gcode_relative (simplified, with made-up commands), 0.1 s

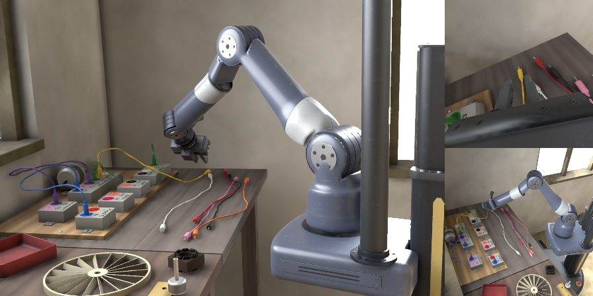R 604 -298 64, 12 -77 -63, -99 -15 0, 24. Base. Camera -314 1203 458, 48 -86 -20, -88 -48 -4

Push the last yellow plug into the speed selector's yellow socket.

G91 G1 X-0.8 Y-1.4 Z-2.2 A-0.2 B0.2 C0.3 S24.4
